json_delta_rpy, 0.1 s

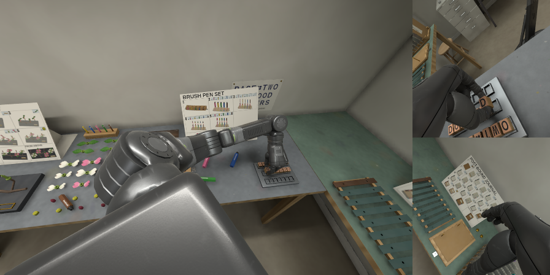R 444 -413 480, 0 0 -100, 100 0 0, 96, tips 15 -12 123, 21 106 124, 4 106 125, -13 107 122, -28 104 102. L 462 193 61, 1 -1 -100, 45 89 -1, 6, tips 15 -32 124, 16 -60 125, 7 -45 62, -11 -43 56, -22 -42 51. Base. Head 57 48. Camera 35 64 671, 36 55 -75, 83 -55 0

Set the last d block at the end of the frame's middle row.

{"left": {"position": {"x": 0.1, "y": 0.0, "z": -2.0}, "rotation": {"roll": 0.5, "pitch": -0.2, "yaw": 0.0}, "grip": 0.00}}
